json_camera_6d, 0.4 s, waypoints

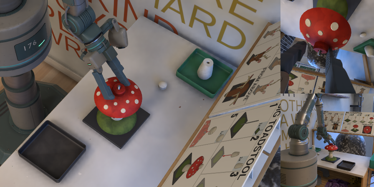R -52 -32 1343, 51 75 41, 58 -66 48, 60. Camera 1317, 8 -54 -84
{"arm": {"position": [-0.052, -0.032, 1.343], "rotation": [-0.631, 0.004, 0.776, 0.582, -0.658, 0.477], "gripper": 0.060}}

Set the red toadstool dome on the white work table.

{"arm": {"position": [-0.052, -0.031, 1.343], "rotation": [-0.637, -0.004, 0.771, 0.582, -0.658, 0.477], "gripper": 0.035}}
